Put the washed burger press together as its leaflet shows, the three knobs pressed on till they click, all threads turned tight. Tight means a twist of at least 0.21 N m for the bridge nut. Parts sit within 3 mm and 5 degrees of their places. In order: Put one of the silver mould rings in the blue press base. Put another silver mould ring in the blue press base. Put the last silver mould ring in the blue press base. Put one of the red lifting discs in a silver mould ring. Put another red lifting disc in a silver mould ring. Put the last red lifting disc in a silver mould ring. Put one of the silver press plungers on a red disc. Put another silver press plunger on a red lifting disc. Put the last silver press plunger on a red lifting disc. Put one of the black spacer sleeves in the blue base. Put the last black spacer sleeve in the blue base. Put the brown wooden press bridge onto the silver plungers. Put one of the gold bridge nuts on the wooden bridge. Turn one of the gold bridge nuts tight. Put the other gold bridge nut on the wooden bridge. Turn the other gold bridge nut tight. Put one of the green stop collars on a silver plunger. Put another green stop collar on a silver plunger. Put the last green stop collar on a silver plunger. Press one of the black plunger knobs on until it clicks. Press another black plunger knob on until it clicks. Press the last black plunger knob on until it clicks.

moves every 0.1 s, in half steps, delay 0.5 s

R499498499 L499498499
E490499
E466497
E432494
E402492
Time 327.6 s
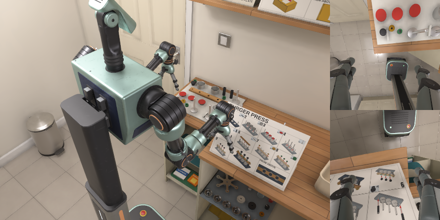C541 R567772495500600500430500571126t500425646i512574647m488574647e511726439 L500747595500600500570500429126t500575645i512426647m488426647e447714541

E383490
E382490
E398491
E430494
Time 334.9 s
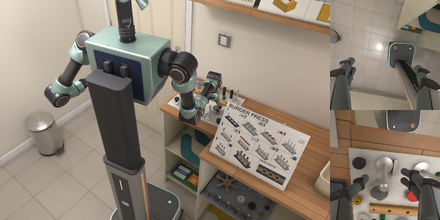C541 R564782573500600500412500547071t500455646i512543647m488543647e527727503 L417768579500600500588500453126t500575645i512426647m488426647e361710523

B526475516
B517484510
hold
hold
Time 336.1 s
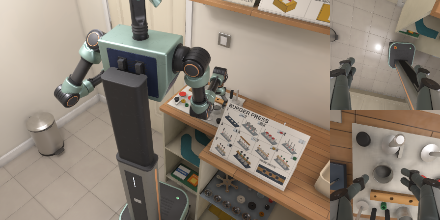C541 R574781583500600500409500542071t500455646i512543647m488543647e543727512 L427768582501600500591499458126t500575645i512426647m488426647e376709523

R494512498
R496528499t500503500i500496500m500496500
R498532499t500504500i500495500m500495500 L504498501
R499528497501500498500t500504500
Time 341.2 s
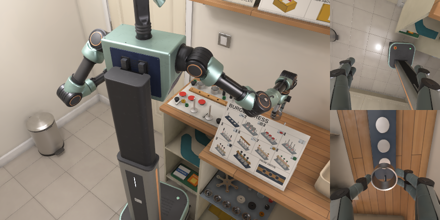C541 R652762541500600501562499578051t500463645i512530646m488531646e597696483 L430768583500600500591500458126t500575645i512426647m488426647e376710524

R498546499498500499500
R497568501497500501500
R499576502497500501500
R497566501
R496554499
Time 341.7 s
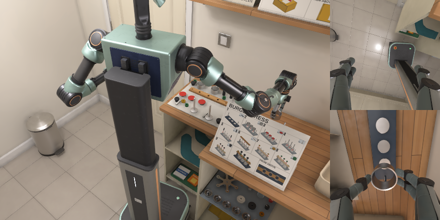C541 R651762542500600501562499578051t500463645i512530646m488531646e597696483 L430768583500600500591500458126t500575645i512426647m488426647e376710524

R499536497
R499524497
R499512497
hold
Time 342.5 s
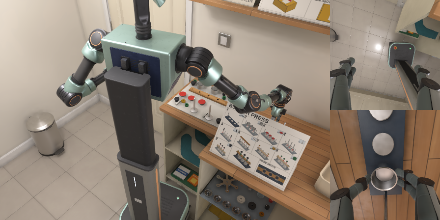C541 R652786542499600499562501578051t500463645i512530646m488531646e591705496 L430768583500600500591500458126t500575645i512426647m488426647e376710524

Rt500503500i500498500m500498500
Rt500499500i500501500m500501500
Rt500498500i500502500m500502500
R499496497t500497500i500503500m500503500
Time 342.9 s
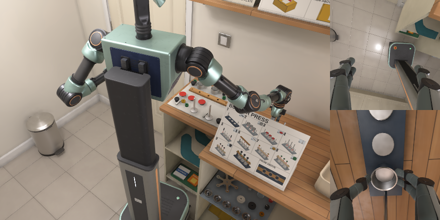C541 R651786542500600499562501578051t500463645i512530646m488531646e591705496 L430768583500600500591500458126t500575645i512426647m488426647e376710524

Rt500496500i500504500m500504500
R498496499t500497500
R498494499t500499500i500506500m500505500
R498476499t500498500i500509500m500507500
R497456497t500498500
R495434496
R493418495m500502500
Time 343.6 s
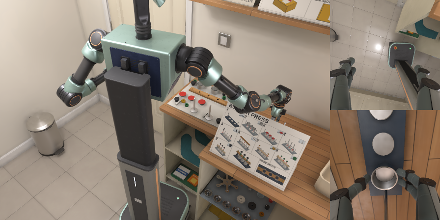C541 R652786542499600499562501578059t500459645i512534647m488535646e591705496 L430768583500600500591500458126t500575645i512426647m488426647e376710524

R491422495
R489434494m500501500
R492462497
hold
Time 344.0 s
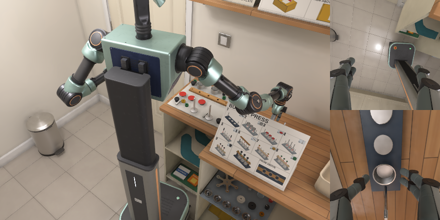C541 R651780542500600499562501578068t500457645i512542647m488541646e592704493 L430768583500600500591500458126t500575645i512426647m488426647e376710524

hold
hold
hold
hold
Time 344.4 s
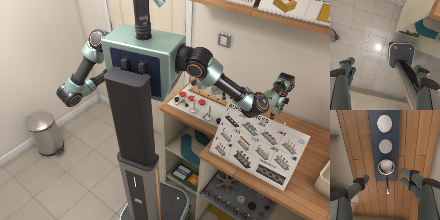C541 R650764541500600499562500578069t500456645i512543647m488543646e595698484 L430768583500600500591500458126t500575645i512426647m488426647e376710524

R499496497501500498500
hold
hold
hold
B500501503
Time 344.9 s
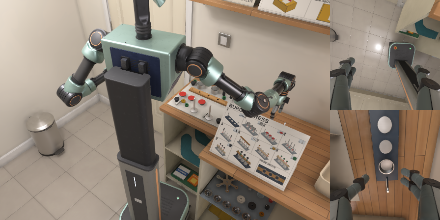C541 R650764541499600499562501578070t500456645i512543647m488543646e596698484 L430768583500600500591500458126t500575645i512426647m488426647e376710524

B501504512
B502510526
B503515540
B504520551
B505524560
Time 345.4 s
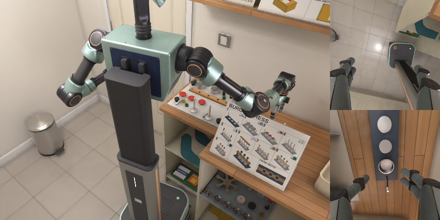C541 R650764541500600500562500578070t500456645i512543647m488543646e596697483 L430768583500600500591500458126t500575645i512426647m488426647e376710524

B505527568
B504528572
B504527571
B504525567
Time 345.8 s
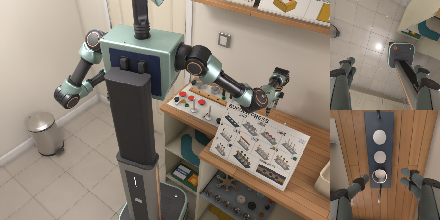C541 R646764552500600500558500582070t500456645i512543647m488543646e594697495 L424767581500600500593501463126t500575645i512426647m488426647e372710519

B503523562
B503520553
B503516543
B503511530
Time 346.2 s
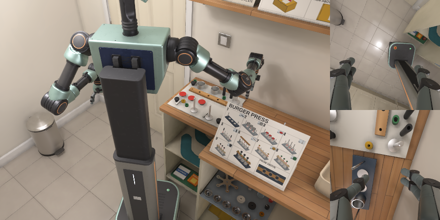C541 R620764597500600499538500592070t500456645i512543647m488543646e583697526 L396768577500600500599500484126t500575645i512426647m488426647e361710505

B501506516
hold
hold
hold
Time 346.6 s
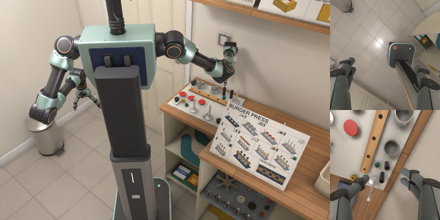C541 R594764625501600499522500598070t500456645i512543647m488543646e569697552 L377768567500600500600500501126t500575645i512426647m488426647e354709489

hold
hold
hold
hold
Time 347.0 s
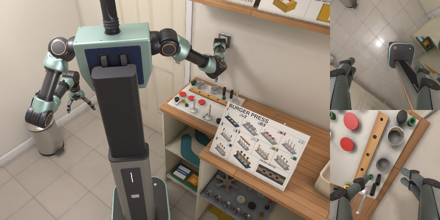C541 R580764637501600499514500599070t500456645i512543647m488543646e563697560 L369768563500600500600500509126t500575645i512426647m488426647e353710484

hold
hold
R498530494
R496562493
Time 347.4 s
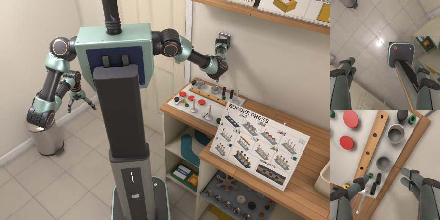C541 R582764637500600500515500599070t500456645i512543647m488543646e563697560 L370768562500600500600500509126t500575645i512426647m488426647e353710485

R494578492
R492572494
R495544494
hold
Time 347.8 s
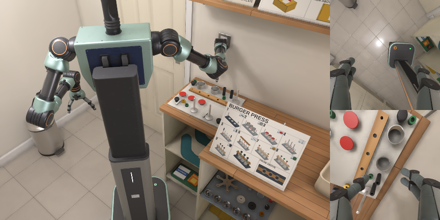C541 R581764637500600500515500599070t500456645i512543647m488543646e563697560 L370768562500600500600500509126t500575645i512426647m488426647e353710485

R500498497
hold
R499500498501500502500
R499514498
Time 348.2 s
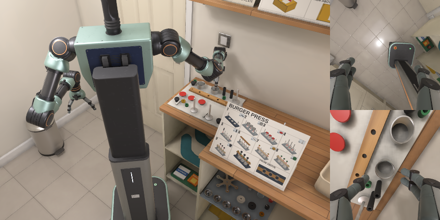C541 R580779635500600499515501599070t500456645i512543647m488543646e557704562 L369768562500600500600500509126t500575645i512426647m488426647e353710485

R499528498t500504500i500496500m500496500
R499534498t500505500i500495500m500495500
R499528498t500505500m500495500
R499516498t500505500i500495500m500495500
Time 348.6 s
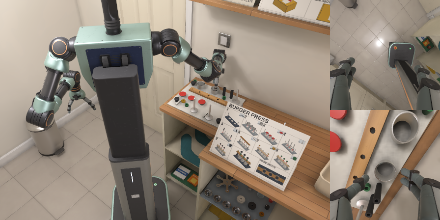C541 R580782635500600500515500599070t500456645i512543647m488543646e556704562 L370768562500600500600500509126t500575645i512426647m488426647e353710485

Rt500505500i500495500m500495500
Rt500505500i500495500m500495500
Rt500500501i500495500m500495500
Rt500499500i500495500m500499500
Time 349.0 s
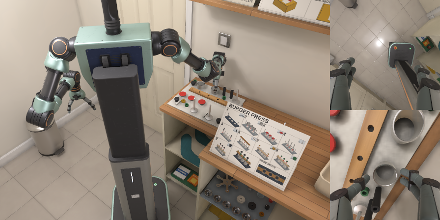C541 R580787635499600500515500599065t500459645i512540647m488540646e554706564 L369768562500600500600500509126t500575645i512426647m488426647e353710485

Rt500503500i500499500m500499500
Rt500508498i500497499m500496499
Rt500513498i500494499m500493499
R500492497t500513498i500492499m500492499
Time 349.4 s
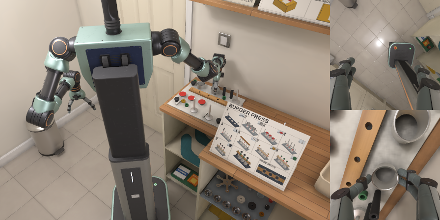C541 R580789635499600500515500599055t500464645i512535647m488535646e552706565 L369768562500600500600500509126t500575645i512426647m488426647e353710485

R500466497502502499500t500512498i500491499m500491499
R496434495502504499500i500490498m500490498
R493406488500508500500
R492392481501512502500
R488400476501512502500
R485418476500510500500
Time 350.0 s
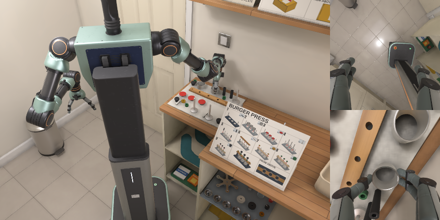C541 R580788635500600500515500599051t500466645i512534647m488534647e553706565 L370768562500600500600500509126t500575645i512426647m488426647e353710485

R490452485
hold
R497496500
hold
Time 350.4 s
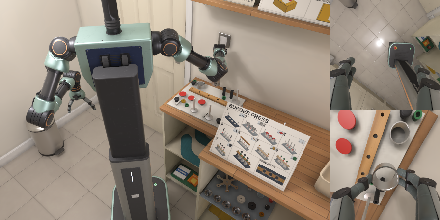C541 R579768633501600502521498598051t500465645i512533647m488534646e563699556 L370768562500600500600500509126t500575645i512426647m488426647e353710485

B500500499
B498497491
B495492477
B491487462
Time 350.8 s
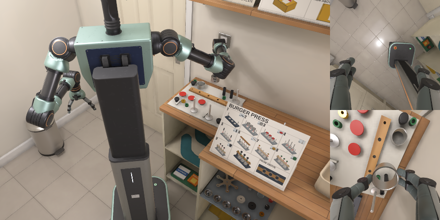C541 R578760630501600501525499597051t500465645i512533647m488534646e570691551 L370768562500600500600500509126t500575645i512426647m488426647e353710485

R506500495501500501500 B487483449
B484481439
B483479434
B484479432
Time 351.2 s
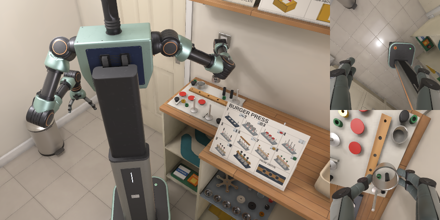C541 R580760628501600501526499596051t500465645i512533647m488534646e570691550 L371768564500600500600500507126t500575645i512426647m488426647e353710485

B484480434
B486482443
B489485453
B493490468
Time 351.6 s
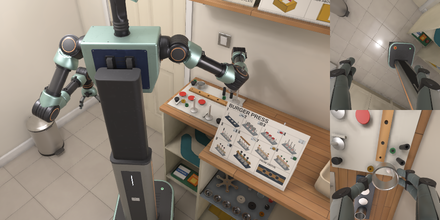C541 R601760603500600501540499592051t500465645i512533647m488534646e581691526 L385768569500600500600500493126t500575645i512426647m488426647e356709494

B496495483
hold
hold
hold
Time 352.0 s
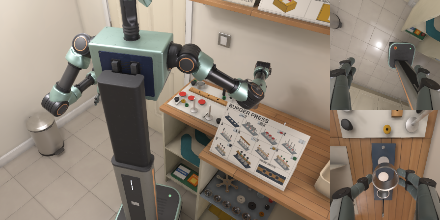C541 R627761560500600501558499581051t500465645i512533647m488534646e590691492 L409767573500600500596500472126t500575645i512426647m488426647e363710506

hold
hold
hold
R499496497
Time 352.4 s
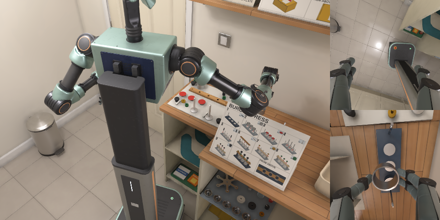C541 R631760550501600501562499578051t500465645i512533647m488534646e591691481 L413768573500600500595500468126t500575645i512426647m488426647e366710509

hold
hold
R498500499
R511522501
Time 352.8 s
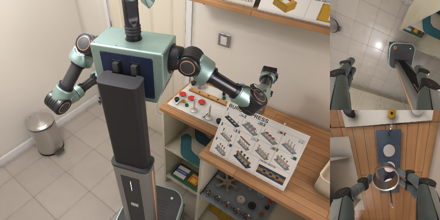C541 R630760551501600501562499579051t500465645i512533647m488534646e591691482 L413768573500600500595500468126t500575645i512426647m488426647e366710509

R521548503
R523572507
R523584507497500501500
R513576504
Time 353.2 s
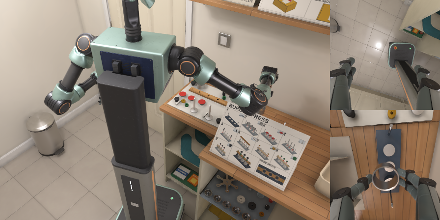C541 R631760551501600501562499579051t500465645i512533647m488534646e591691482 L413768573500600500595500468126t500575645i512426647m488426647e366710509

R504558502
R498530499
R497512496
R500510496
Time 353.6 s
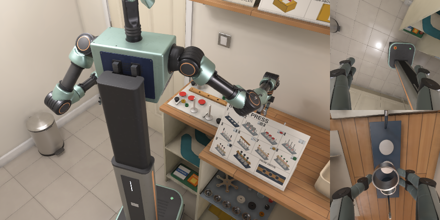C541 R635773552500600501562499578051t500465645i512533647m488534646e587699489 L413768573500600500595500468126t500575645i512426647m488426647e366710509

R498516499
R497510501
R496502500
hold
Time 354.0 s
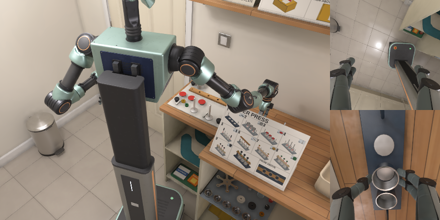C541 R637784553500600500562500579051t500465645i512533647m488534646e583704498 L413768573500600500595500468126t500575645i512426647m488426647e366710509

hold
R496496498t500509498i500494499m500493499
Rt500503500i500498500m500498500
Rt500499500i500501500m500501500
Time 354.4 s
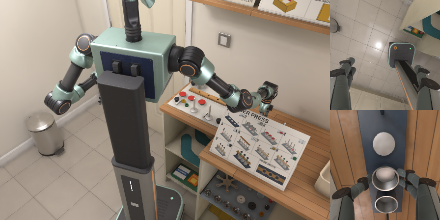C541 R637787553500600500562500579051t500465645i512533647m488534646e582705500 L413768573500600500595500468126t500575645i512426647m488426647e366710509

Rt500498500i500502500m500502500
Rt500497500i500503500m500503500
R498496499t500496500i500504500m500504500
R498494499i500503500m500503500
R496472498t500494500i500507500m500506500
R494448495t500495500
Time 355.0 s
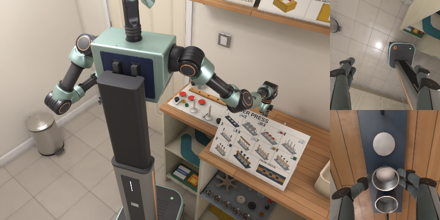C541 R637787553500600500562500578054t500464646i512535647m488535646e582705499 L413768573500600500595500468126t500575645i512426647m488426647e366710509

R474432485
R450430475
R436438471500500500500
R438456472
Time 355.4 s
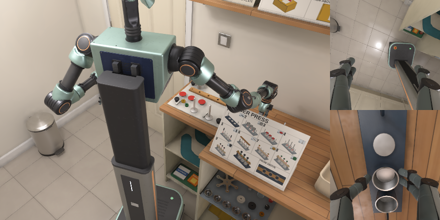C541 R637786553500600500562500578061t500460646i512538647m488539646e582705499 L413768573500600500595500468126t500575645i512426647m488426647e366710509

R461476483
hold
hold
hold
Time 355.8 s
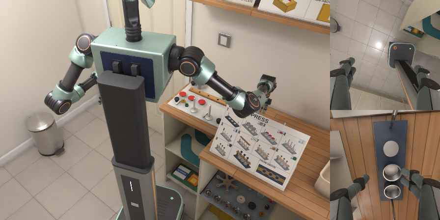C541 R630772549501600500562499579070t500456646i512543647m488543646e586699486 L413768573500600500595500468126t500575645i512426647m488426647e366710509

R498498499
hold
B500500502
B501502511
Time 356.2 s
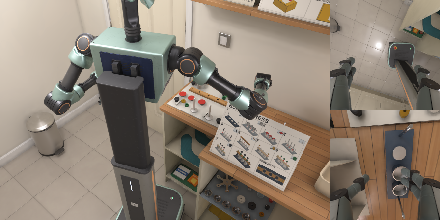C541 R623768546501600500562500578070t500456646i512543647m488543646e589692476 L413768573500600500595500468126t500575645i512426647m488426647e366710509

B503504524
R497498501 B504506537
B505509548
B506511558
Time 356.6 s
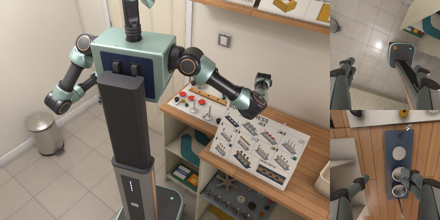C541 R623768547500600500562500578070t500456646i512543647m488543646e589692477 L413768573500600500595500468126t500575645i512426647m488426647e366710509

B506512565
B507512572
B507513575
B507513575
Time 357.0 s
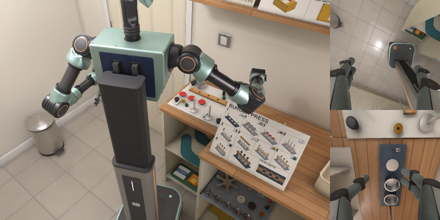C541 R617768562500600500555500583070t500456646i512543647m488543646e590692486 L406767570500600500597500476126t500575645i512426647m488426647e365710504

B507513571
B507512568
B506511562
B505509552
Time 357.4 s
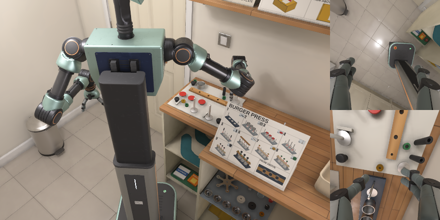C541 R597768597500600500537500593070t500456646i512543647m488543646e586692515 L388768562500600500600500496126t500575645i512426647m488426647e361710489

B504507541
B502505529
B501503517
hold
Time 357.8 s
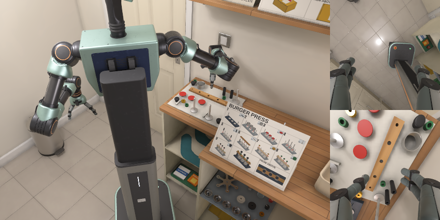C541 R572768624500600500518500598070t500456646i512543647m488543646e575692547 L373768550500600500599500515126t500575645i512426647m488426647e362710471

hold
hold
hold
hold
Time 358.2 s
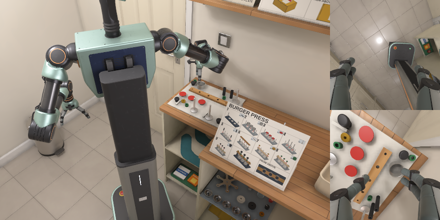C541 R552768640500600500505500600070t500456646i512543647m488543646e565692564 L365768541500600500596500528126t500575645i512426647m488426647e364710461

hold
R510522515
R524548532
R527560542
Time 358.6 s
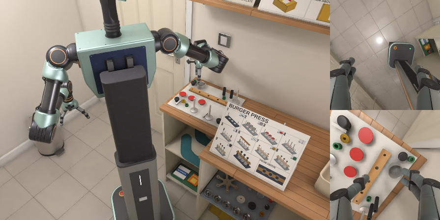C541 R551768641500600500504500600070t500456646i512543647m488543646e564692565 L365768540500600500596500529126t500575645i512426647m488426647e364710460

R525558543
R513534525
R503510505
hold
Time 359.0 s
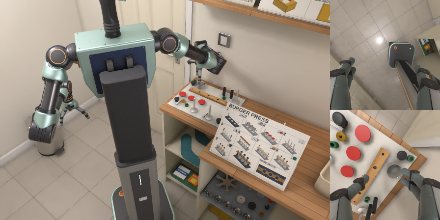C541 R553771643500600500505500600070t500456646i512543647m488543646e562694566 L364768540500600500596500529126t500575645i512426647m488426647e364710460

R498496496
R499500498
R500516500
R500530500t500504500i500496500m500496500
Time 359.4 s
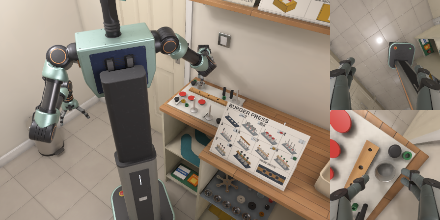C541 R557781651500600499505501600070t500456646i512543647m488543646e551703574 L365768540500600500596500529126t500575645i512426647m488426647e364710460

R499532498t500505500i500495500m500495500
R498530496m500495500
R499516498t500505500i500495500m500495500
Rt500505500i500495500m500495500
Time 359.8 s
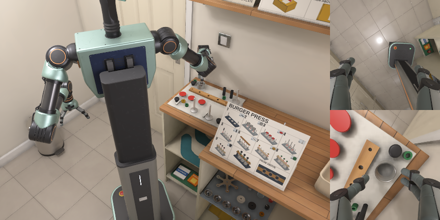C541 R557782650500600500504500600070t500456646i512543647m488543646e551703574 L365768540500600500596500529126t500575645i512426647m488426647e364710460

Rt500505500i500495500m500495500
Rt500505500i500495500m500495500
Rt500501500i500495500m500499500
Rt500501500i500499500
